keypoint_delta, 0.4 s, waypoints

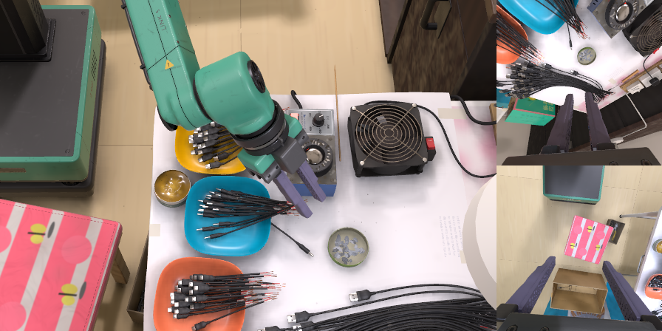R -482 812 499, 0 100 0, 100 0 1, 80. L 95 893 387, 46 85 -26, 65 -12 75, 19. Camera 1100, 1 90 44, 100 -1 0

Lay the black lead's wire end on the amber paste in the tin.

R500536500499501500499501500 L500536500
